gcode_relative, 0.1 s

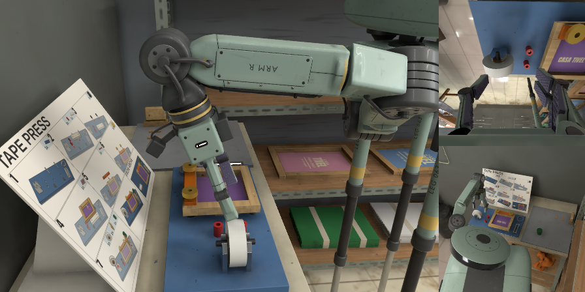R 685 195 990, -33 10 -94, -25 -97 -1, 88. Base. Camera 864 661 1311, -31 -86 -42, -94 34 0

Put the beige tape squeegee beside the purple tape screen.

G91 G1 X0.9 Y-22.3 Z0.7
